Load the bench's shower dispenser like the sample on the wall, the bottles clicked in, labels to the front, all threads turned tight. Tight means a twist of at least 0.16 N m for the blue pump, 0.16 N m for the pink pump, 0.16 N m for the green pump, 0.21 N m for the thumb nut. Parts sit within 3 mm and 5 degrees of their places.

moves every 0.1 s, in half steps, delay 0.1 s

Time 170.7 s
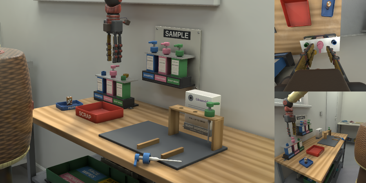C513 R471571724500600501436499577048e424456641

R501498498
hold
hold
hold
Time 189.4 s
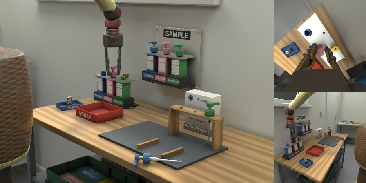C513 R472588724501600502600499506033e426463644

R497498497501602503500
R497498497501602503500
R497498497501604503500
R497498497501604503500
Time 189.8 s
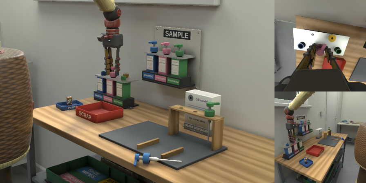C513 R471588724502600501568499427033e426464644

R498498495501604503500
R498498495503604503500
R498498495504604502500
R498498495502602501500
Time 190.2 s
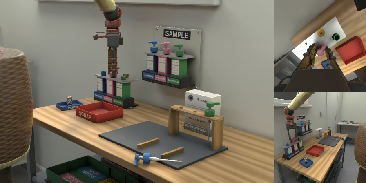C513 R471588724501600500497500400033e426464644

R497498497502602501500
R498498495502604501500
R498498495502604501500
R500498496502604501500
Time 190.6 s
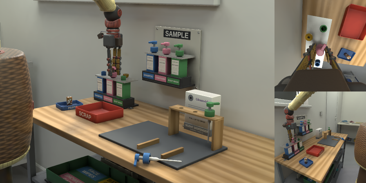C513 R471588724501600500435500424033e426464644

R498498495503602499500
R498498495501592498500
R500498496500580500500
R498498495500564500500
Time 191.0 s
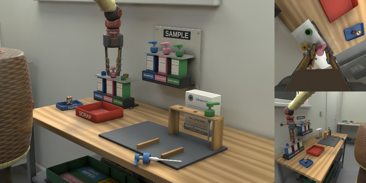C513 R471588724500600500401500486033e426464644

R498498495500550500500
R498498495500536500500
R498498495500524500500
R498498495500514500500
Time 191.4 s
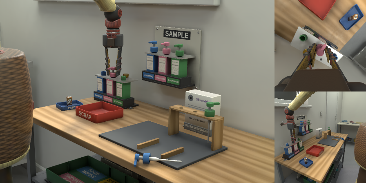C513 R471588724500600501402500521033e426464644

hold
hold
R498498495500500500513
hold
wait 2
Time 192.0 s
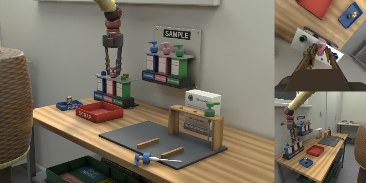C513 R471588724500600501403500523033e426464644

hold
hold
hold
hold
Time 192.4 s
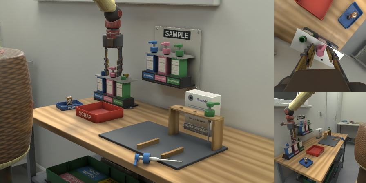C513 R471588724500600500403500523046e426464644

hold
R499494497
R497492497
hold
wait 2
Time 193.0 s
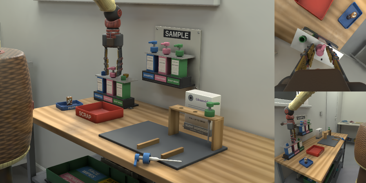C513 R471588724500600501403500523046e426464644

R500476496
R502454494
R503436493503500499500
R500438478503502499500
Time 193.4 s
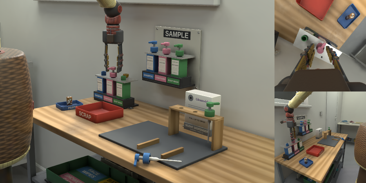C513 R472582723500600501403500523046e426461643

R504456450507510499500
R508482419512518498500
R510504398513522499500
R509514394514524497500
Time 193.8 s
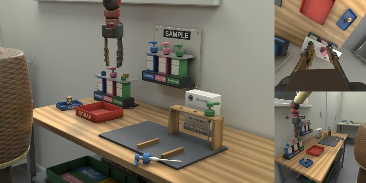C513 R473576711502600508405500532046e425447635

R509518394512524496500
R509518395510524496500
R510518398509524495500
R510518396509524493500
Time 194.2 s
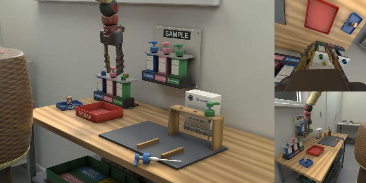C513 R475580688507598517413498549046e426436621

R511518394508526492500
R510518396508526492500
R508514417506520492500
R507510436503516493500
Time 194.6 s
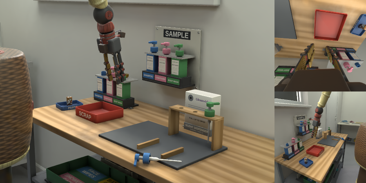C513 R478585665517596522424499565046e427431609

R505510446503514493500
R505510441503514493500
R508510434503516493500
R508510428503518493500
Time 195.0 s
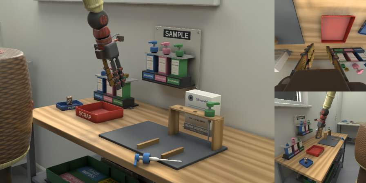C513 R479588654524595523431500572046e428430606

R509512420502518490500
R510518407501520487500
R510520396502524484500
R511520390501526483500
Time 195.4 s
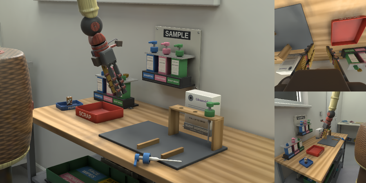C513 R482592637534592521442503582046e433428603

R511518390499524482500
R510518392499524482500
R510520392497524481500
R512520392495524481500
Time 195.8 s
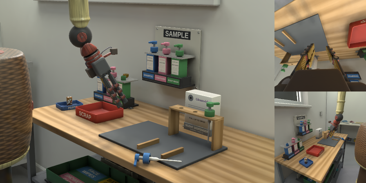C513 R484596614548586514459508591046e438433596

R511520390493526480500
R511520390492528477500
R509520389491528475500
R508518391489530474500
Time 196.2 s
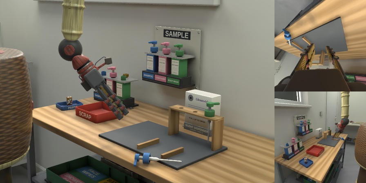C513 R488602588564577498481518597046e446445589

R510518392488530471500
R510518392490530472500
R510520392491528475500
R512520397494524478500
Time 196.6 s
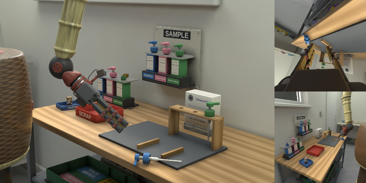C513 R490605568575564481503525597046e451456586

R514522408496520483500e544568456
R520522435498514488500
R524520462
hold
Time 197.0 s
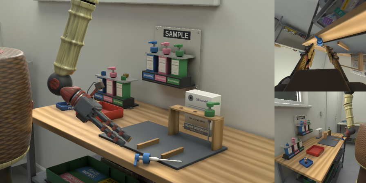C513 R494610551578555471517525595046e459470576

R502500496498502499500
hold
hold
hold
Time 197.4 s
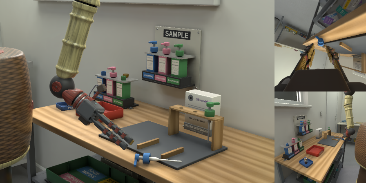C513 R495611550578555470518526595046e460472574

hold
R499498502
hold
R497498501
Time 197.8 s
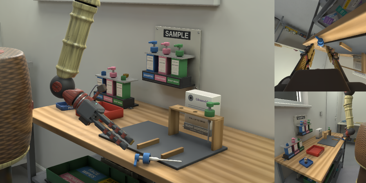C513 R496611550578555470518526595046e460472574

hold
hold
R518510494
R535522488501500498500
R548532483
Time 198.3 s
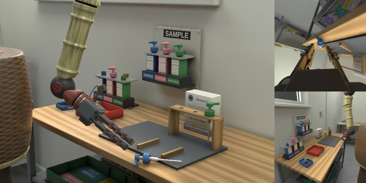C513 R497613550578555470518526595046e460473574

R550534479502500501500
R543528481
R529518486
R513508495
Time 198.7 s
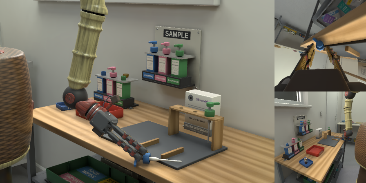C513 R508620546578555470519525595046e464479567

hold
hold
R497496501500500500480
hold
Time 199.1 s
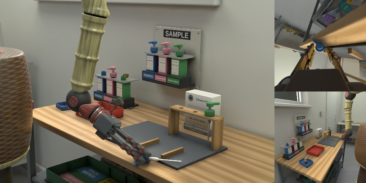C513 R510621545578555470518525595046e465480566

R498496499
hold
hold
hold
hold
